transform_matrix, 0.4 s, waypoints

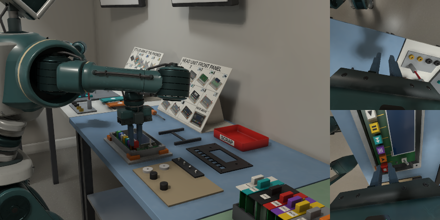R 346 -156 60, 0 -1 -100, 98 -21 0, 17. L 401 353 130, -1 0 -100, 19 98 0, 23. Base. Camera -311 -1129 507, 61 75 -27, 78 -63 0
right matrix: 0.208 0.978 0.002 0.346 0.978 -0.208 -0.006 -0.156 -0.005 0.003 -1.000 0.060; gripper: 0.017
left matrix: -0.981 0.192 -0.006 0.401 0.192 0.981 -0.002 0.353 0.005 -0.003 -1.000 0.130; gripper: 0.023
base: 0.000 0.000 0.000

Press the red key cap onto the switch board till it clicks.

right matrix: 0.200 0.980 0.003 0.346 0.980 -0.200 0.003 -0.157 0.003 0.003 -1.000 0.045; gripper: 0.000
